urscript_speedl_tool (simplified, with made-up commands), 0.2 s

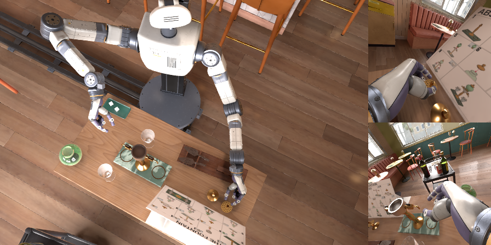R -280 1384 512, 63 57 -52, -64 0 -77, 14, tips 15 27 124, 16 67 126, 6 43 74, -10 41 66, -22 39 59. L 300 1607 213, -52 58 -63, -77 0 64, 13, tips 15 -27 124, 15 -67 126, 6 -43 75, -10 -40 67, -22 -39 60. Base. Camera 2407, 4 93 36, 100 -5 0

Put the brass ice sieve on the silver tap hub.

right: speedl(in_tool([0.000, 0.000, 0.000, 0.00, 0.00, 0.00]), a=5)
right: rq_move(218)
right: set_thumb([0.000, 0.000, 0.000])
right: set_index([0.000, 0.000, 0.000])
right: set_middle([0.000, 0.000, 0.000])
right: set_ring([0.000, 0.000, 0.000])
right: set_little([0.000, 0.000, 0.000])
left: speedl(in_tool([-0.005, -0.009, 0.015, 0.00, 0.00, 0.00]), a=5)
left: rq_move(220)
left: set_thumb([0.000, 0.000, 0.000])
left: set_index([0.000, 0.000, 0.000])
left: set_middle([0.000, 0.000, 0.000])
left: set_ring([0.000, 0.000, 0.000])
left: set_little([0.000, 0.000, 0.000])
set_base([0.000, 0.000, 0.00])
